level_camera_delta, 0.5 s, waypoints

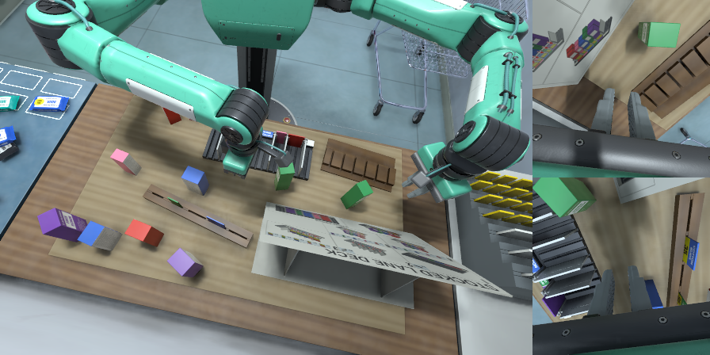R -15 556 259, 0 100 0, -33 0 -94, 18. L 384 531 208, 0 100 0, -26 0 96, 18. Base. Camera 728, 6 92 39, 100 -7 0

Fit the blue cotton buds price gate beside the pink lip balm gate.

R430505394499510500500 L500500500 B500500500
